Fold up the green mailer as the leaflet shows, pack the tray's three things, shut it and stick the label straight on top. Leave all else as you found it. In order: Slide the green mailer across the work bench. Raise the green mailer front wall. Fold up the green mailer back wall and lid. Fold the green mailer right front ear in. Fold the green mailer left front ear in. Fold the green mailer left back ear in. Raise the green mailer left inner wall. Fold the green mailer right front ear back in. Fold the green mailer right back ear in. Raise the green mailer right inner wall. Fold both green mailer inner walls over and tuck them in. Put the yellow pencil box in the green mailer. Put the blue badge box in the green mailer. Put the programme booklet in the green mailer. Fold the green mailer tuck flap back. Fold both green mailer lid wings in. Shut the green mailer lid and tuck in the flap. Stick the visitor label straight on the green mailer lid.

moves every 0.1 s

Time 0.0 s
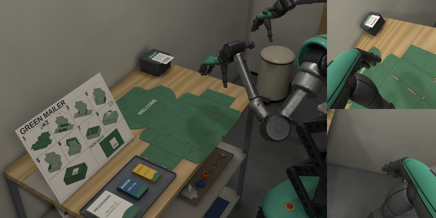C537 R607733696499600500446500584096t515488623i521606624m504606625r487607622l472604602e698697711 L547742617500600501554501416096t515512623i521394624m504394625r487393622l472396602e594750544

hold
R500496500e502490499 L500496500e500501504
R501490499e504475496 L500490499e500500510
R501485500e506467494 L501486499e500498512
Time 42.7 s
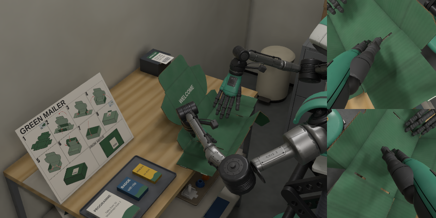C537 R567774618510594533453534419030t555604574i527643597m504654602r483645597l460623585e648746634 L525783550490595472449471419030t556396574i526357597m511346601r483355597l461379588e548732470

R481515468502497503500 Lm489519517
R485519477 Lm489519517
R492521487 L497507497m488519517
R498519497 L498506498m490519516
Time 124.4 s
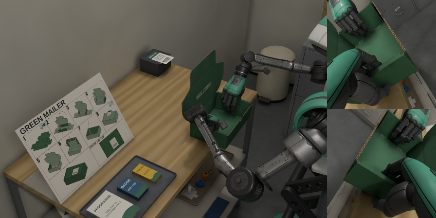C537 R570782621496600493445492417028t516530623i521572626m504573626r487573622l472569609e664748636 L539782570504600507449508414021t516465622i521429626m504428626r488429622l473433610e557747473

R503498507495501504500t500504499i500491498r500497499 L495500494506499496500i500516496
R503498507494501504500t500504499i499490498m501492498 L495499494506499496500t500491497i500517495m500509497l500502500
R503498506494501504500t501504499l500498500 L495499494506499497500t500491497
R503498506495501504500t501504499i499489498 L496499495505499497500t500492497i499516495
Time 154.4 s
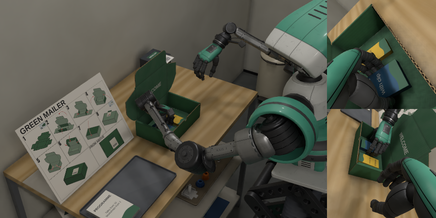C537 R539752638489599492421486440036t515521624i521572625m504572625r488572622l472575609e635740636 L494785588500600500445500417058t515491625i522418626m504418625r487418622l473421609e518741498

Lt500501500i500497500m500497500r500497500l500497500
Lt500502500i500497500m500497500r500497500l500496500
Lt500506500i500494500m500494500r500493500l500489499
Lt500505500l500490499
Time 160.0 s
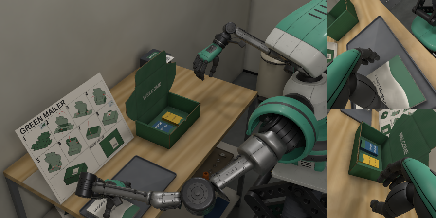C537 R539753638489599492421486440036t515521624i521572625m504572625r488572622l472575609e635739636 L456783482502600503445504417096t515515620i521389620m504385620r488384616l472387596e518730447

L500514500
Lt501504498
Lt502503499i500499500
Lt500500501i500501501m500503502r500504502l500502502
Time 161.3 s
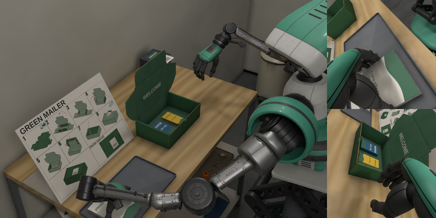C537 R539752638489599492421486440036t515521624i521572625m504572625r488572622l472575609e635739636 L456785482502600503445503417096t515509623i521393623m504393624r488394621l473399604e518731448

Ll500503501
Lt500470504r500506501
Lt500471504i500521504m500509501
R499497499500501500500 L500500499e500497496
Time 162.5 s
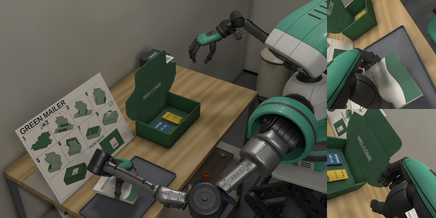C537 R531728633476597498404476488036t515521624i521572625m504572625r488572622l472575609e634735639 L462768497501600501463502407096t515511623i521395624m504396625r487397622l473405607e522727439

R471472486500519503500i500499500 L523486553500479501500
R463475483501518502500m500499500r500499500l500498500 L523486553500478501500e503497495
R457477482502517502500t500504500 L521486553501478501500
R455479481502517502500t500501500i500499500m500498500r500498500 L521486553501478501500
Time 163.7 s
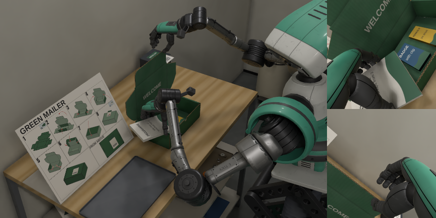C537 R490705616474595518415469542030t515524624i521569625m504569625r488570622l472572609e586718624 L489757565500600500554500416096t515511623i521395624m504396625r488397622l473405607e515739466

L521501555501478501500
L520502553501478501500e503503562
L518505548500481501500e506500555
L516511541500485501500e510501546
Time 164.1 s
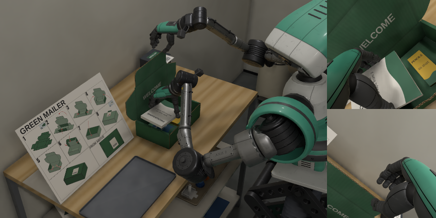C537 R490705616474595518415469542030t515524624i521569625m504569625r488570622l472572609e587718624 L497759587500600500577500436096t515511623i521395624m504396625r488397622l473405607e516741492

L514519530501490501500e511505531
L511526521501494500500
L507530512
L505530508
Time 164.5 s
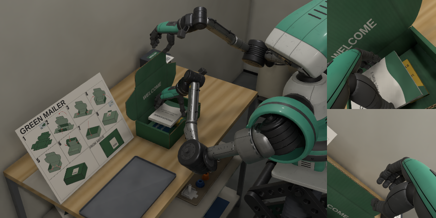C537 R490705616474595518415469542030t515524624i521569625m504569625r488570622l472572609e587718624 L501767597500600500583500444096t515511623i521395624m504396625r488397622l473405607e521744501

L503527504
L503523502
L501516500t500468504r500506501
R500500500 L500511500
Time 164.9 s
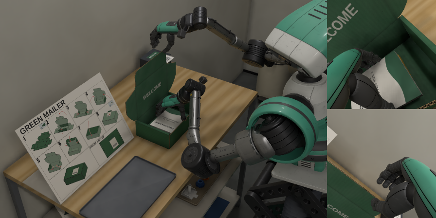C537 R490705616474595518415469542030t515524624i521569625m504569625r488570622l472572609e587718624 L502779599500600500583500444096t515511623i521395624m504396625r488397622l473404607e523747501

L500505499
L501501500
hold
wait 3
L500498500
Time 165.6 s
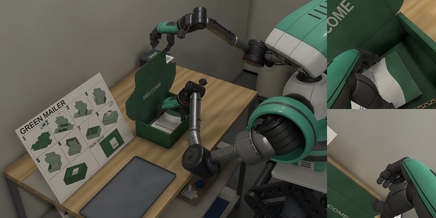C537 R490706616474595518415469542030t515524624i521569625m504569625r488570622l472572609e587718624 L502781599500600500583500444096t515511623i521395624m504396625r488397622l473404606e524748500

hold
hold
hold
Lt500485504i499510503m500504501r500503501l500499500
Lt501500500i500501500m500500501r500500501l500501500
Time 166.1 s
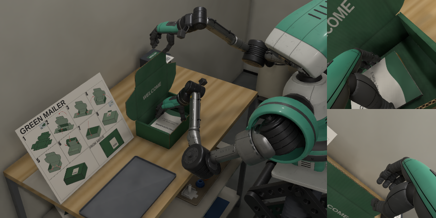C537 R490706616474595518415469542030t515524624i521569625m504569625r488570622l472572609e587718624 L502781599500600500583500444096t515512623i521395624m504396625r488397622l473404606e524748501

Lt500501500i500499500m500499500r500499500l500499500
Lt500502499i500495498m500498499r500498500l500498499
Lt499502499i500496498m500497499r500497499l500497499
Li500496498m500497499r500497499
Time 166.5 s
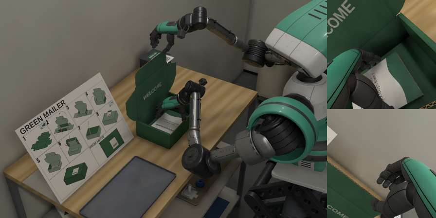C537 R490705616474595518415469542030t515524624i521569625m504569625r488570622l472572609e587718624 L502780599500600500583500444096t515514622i521393624m504394625r488395622l473402605e524748501

Lt500501499i500499499m500497499r500497499l500498499
hold
Lt500501499
Li500496498
Lt501501500i501495497
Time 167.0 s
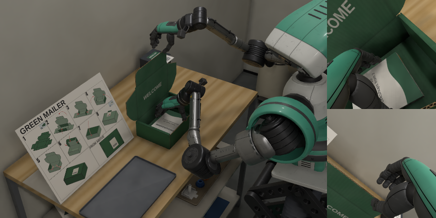C537 R490706616474595518415469542030t515524624i521569625m504569625r488570622l472572609e587718624 L502780599500600500583500444096t515515621i521396625m504391624r488392621l473401605e524748501

Li501494496
L501490500t500501500i500495497
L502473501i500499499
R500500500 L501460500e492486507
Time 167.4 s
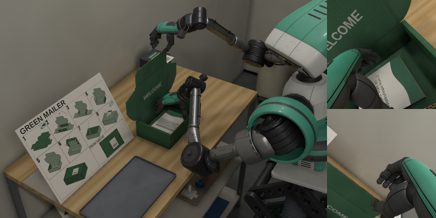C537 R490706616474595518415469542030t515524624i521569625m504569625r488570622l472572609e587718624 L503773599500600500583500444096t515514622i521391622m504391624r488392621l473401605e523747502

R499502500 L499459497500500499500e490485504
R497509501r500497500l500497500 L494465486503500495500t500496502i500503502m500505501r500504501l499496498
R494518502t500507499i500497500m500498499 L488474471507500488500i500504502
R493523503t500501500i500499500m500498500l500498500 L482482458510501483500t500491503i500509502m500510501r500509501l499501500
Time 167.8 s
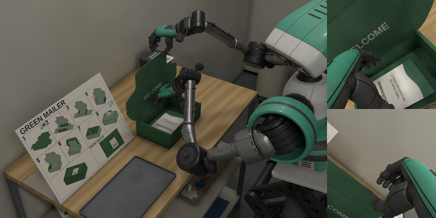C537 R488711617474595517415469542026t515527624i521568625m504568625r488568622l472570609e587720624 L500760591511599508583495444096t515512623i521395624m504395625r488395622l472398604e519743497

R495524501t500503500i500497500m500495500r500495500l500495500 L478488452511502481500t500496501i500505501m500500501r500504500l500501501
R498522500t500502501i500497501r500494500l500495500 L479496455511502483500t500487503i499506502m500502501r500504500l500502501
R501519500m500495500r500494500l500495500e507508503 L481504464511501487500t500495500i500504500m500504500r500502500l500498499
R501513501t500504500i500495500m500495500r500494500l500495500 L486510476508500492500m500504500r500504500l500502501
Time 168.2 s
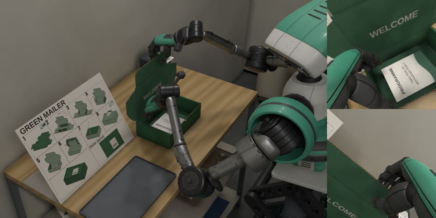C537 R487719617474595518415469542021t515529624i521565626m504564625r488562622l473565609e589725625 L493758576530593522580488441087t515502626i521402626m504399626r488400622l472400605e520747477

Rt500504500i500493500m500495500l500495500 L492513487504500496500i500502499m500504499
Rt500504500i500493500m500495500r500496500l500495500 L497513495502500498500t500495501i500501501m500502500l500503502
Rt500504500i500494500m500496500 L499512499t499500500i500499500m500502500
Rt500504500i500493499m500495500r500494500l500495500 L500508500t500501500
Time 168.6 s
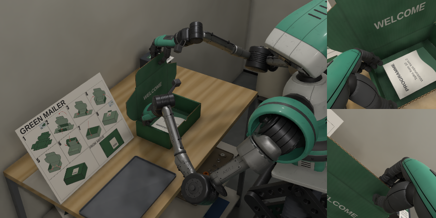C537 R487720617474595518415469542010t516533624i521558626m504558625r488557622l473560609e590725625 L491763572534590526579487440082t515500625i521404626m504403625r488403622l472402606e522750472

Rt499505500i500493500m500495500r500494500l500495500 Li500500499
Rt499504500m500495500l500495500 Lr499499500
Rt500505500m500495500l500496500
Rt501509497i499493497m500498499r500495499l500494500
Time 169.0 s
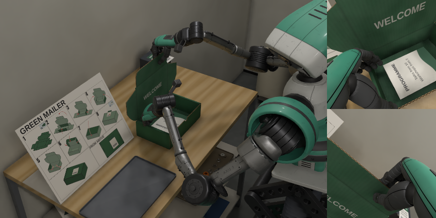C537 R487720617474595517415469542002t515536625i521554627m504551626r488551622l472553609e590725625 L491763572533591526579488440084t515502625i521404625m504403625r489403621l473404607e522750472

Rt502521491i499487494m501497497 Lr498499500
Rt504530485i498483492m501495496
Rt504530485r501496498l501498499
Rt503530486i496484493m500494497r501495498l501498499
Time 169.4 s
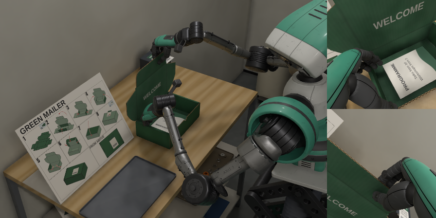C537 R487720617474595517414469542000t518538624i527550625m504550624r488549622l473550609e590725625 L491763572533591526580488440084t515502625i521404625m504403625r488403621l473404607e522750472

Rm500495498
Ri492484492
hold
hold
hold
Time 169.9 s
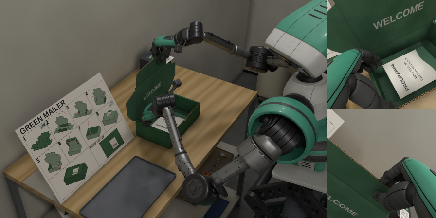C537 R487720617474595517414469541000t516538624i522551625m504550624r488549622l472551609e590725625 L491763572533591526579488440084t515502625i521404625m504403625r488403621l473404607e522750472

Rr501494497l502498499
R500499502 Lr498499501
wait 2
Lr498500500
hold
R500500500501501501500
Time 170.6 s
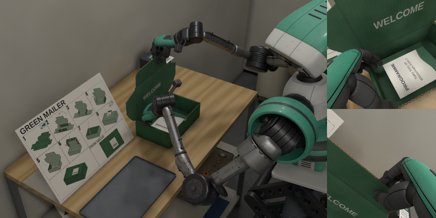C537 R487720617474595517414469541000t516538624i522551625m504550624r487549622l473551609e590725625 L491763573533591527579489440084t515502625i521404625m504403625r488403622l473404607e522750472

R503502499505501508500
R507504496510500515500t501529486m501496498r502493497l502498499
R509506495513500519500
R509508495513500520500
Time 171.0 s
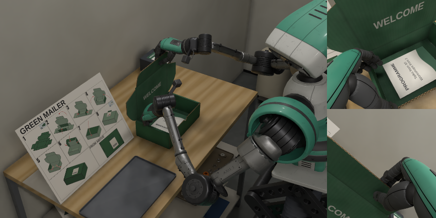C537 R489720616457586528422449536000t516538624i522551625m505550624r488549622l473551609e597731627 L491763572533591527579489440084t515502625i521404625m504403625r487402621l473404607e522750472

R509510494513500519500 Lr499501500
R508512494513501519500
R508514495513501520500 Lr499502501
R508516495513500520500e525521498
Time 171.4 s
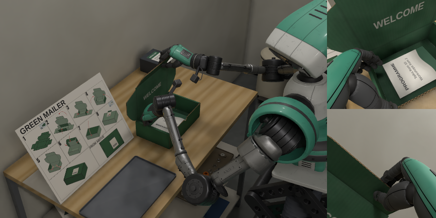C537 R493722614433560544443421523000t516539624i522552626m505551624r488549622l473552609e608741628 L491763572533591527579488440084t515502625i521404625m504403625r487402621l473404607e522750472

R507518495513500519500e523520496
R506520495512500519500e520520492 Lr499503500
R505523496512501519500e516520490
R504525497512501518500t501527488i497481492r501492495l502498499
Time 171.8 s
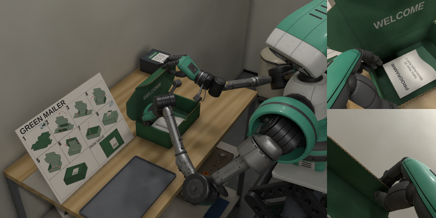C537 R496727612421530553468405506000t516540623i522552626m505551624r488549622l473550609e616748626 L491763572533591527579489440084t515502625i521404625m504403625r487403621l473404607e522750472

R502526498511500516500
R500526499510500515500i497480491l499501500 Lr499503501
R498526501509500513500
R496524501507500511500
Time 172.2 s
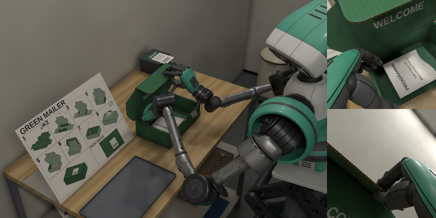C537 R496734612417504555490401492000t516539624i522553626m505551624r488548621l473550609e617753623 L491763572533591527579489440084t515502625i521404625m504403625r487403622l473404607e522750472

R496518501504500506500
hold
R497510501499500498500
Lr500503501
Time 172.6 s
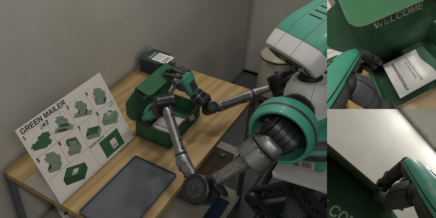C537 R496735612416497555496401488000t516540624i522554627m505552625r488548621l473551609e616753622 L491763572533591526579489440084t515502625i521404625m504403625r487403622l473404607e522750472

hold
R498509500498500497500t500520491i498484493m500496498r501495498
R498505500495500492500t500507497i499495498m500498499r500498499 Lr500503500
R498502500492500488500t500499500i500501500m500501500r500501500
R498499499491501486500t500499500m500501500l500502500 Lr500503500
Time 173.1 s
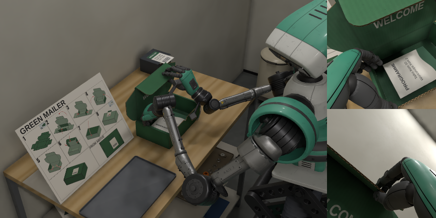C537 R496735612416506555488401493001t516539624i521556627m505554625r487550622l473551609e617753622 L491763572533591526580489440084t515502625i521404625m504403625r487403622l473404607e522750472

R498496499491501486500 Lt500498500i500503500m500502500r500504500l500502501
R498493499491500486500t500499500i500499499m500500499r500500499l500502500 L501497500m500501500
R498492499491500487500t500497500i500501499m500502499r500503500l500503500e499494505 L500490499t500488501i500507501m500503500r500506500l500504502
R498491499491500487500t500491500i500510499m500508500r500511499l500509500 L496482496501499500500t500478500i500512501m500506500r500505500
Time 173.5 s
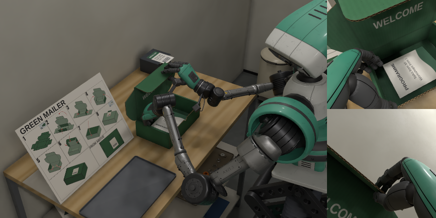C537 R496732612420528553470405505005t516537624i521558627m505555625r487552622l473553609e618752623 L491762572534590526579488440078t515499625i521408625m504405625r488407621l473406608e522749472

R498490500491500487500t499497500i500505498m500505500r501506499l499507500 L491480491502499501500t501476500i500513501m500507500r500504500l500503501
R499491499492500488500t499493500i500508498m500510500r501511499l499510501 L487481486504498502500t500505499i500501499m500503500r500504500l500503501
R500490499493500490500t499497500i499504498r500506500l500507501 L484482483505498502500t499508499i500502499m500506500r500508500l500507501
R504491497495500492500t500491500i499508499m500511500r500510501l500510500 L484483481505498502500t499504499i500504499m500510500r500512500l500512501
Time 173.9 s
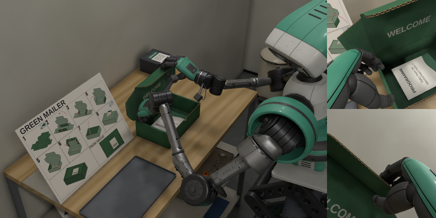C537 R496729611426547549454412516022t515530624i521567624m504566625r488563621l472564609e615749625 L486753567530590532581493442061t515489625i521416625m504411625r488414621l473412609e521747468

R509489494496500494500t500495500i500505500m500505500l501508500 L484483482505498502500t500494499i500507500m500512500r500512500l500512500
R517485491495500495500i500502501m500501500 L485482484505497502500t500489500i500511500m500512500r500510500l500510500
R522481491493500494500t500499500i500499501 L486481488505497502500t500490500i500505500m500511500r500505500l500503500
R523483499488500493500i500498501m500499501e502491509 L489480493504498502500t500497500i500505500m500505500r500504500l500504500
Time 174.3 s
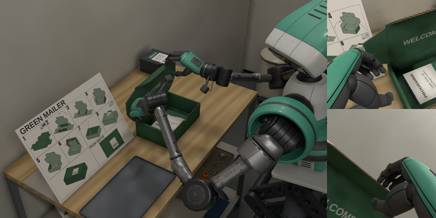C537 R502723608431557544447418522031t515525624i521571625m504570625r488570622l473572609e615748626 L479746561526588539584500445039t515480624i521427625m504426626r488427622l473425610e521745462

R520488510483500492500 L490479497504498502500t500497500i500504500m500505500r500503500l500503500
R518493523478500493500 L492477500505498502500t500500499i500501500m500501500r500503500
R516497530474500493500 L493476503505498502500t501492498i500504499m500503499r500503500l500503500
R515499533472500493500 L492478506504498502500t500499500i500502500m500502500l500501500
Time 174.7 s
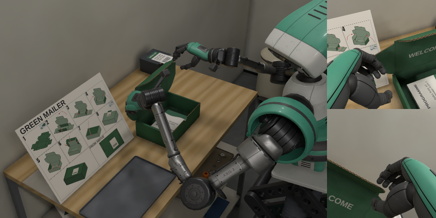C537 R509721613437572528440432541030t515524624i521569625m504570626r488570622l473572609e619744631 L475737560523586545585505447034t515478624i521429625m504430626r488430621l473428610e519744463

R514499534473499494500 L491480508504498501500t500498500m500501500r500501500l500501500
R508501534474498493500 L489484513504500501500t501489498i500507499m500504499
R499505533474495492500 L487487518504501501500t500501501i500499500m500501500
R484509533476491492500 L485490521503502501500t500492499i500505499m500503499
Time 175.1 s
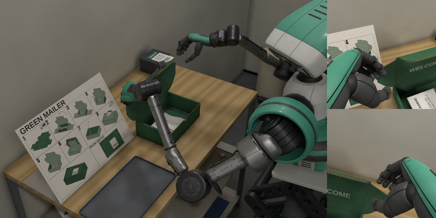C537 R513722628446584490431463562030t515524624i521569625m504570626r488570622l473572609e624742634 L470729566521584551585510448021t516470623i521435625m504433625r488431621l473429610e516741469

R473513531478488492500 L484492523503502501500t499505502i500497501m500498501
R470513526482488493500 L483492524503502501500
R473511519487490495500 L485492522503503501500
R484507510493494498500 L491494513t500502500
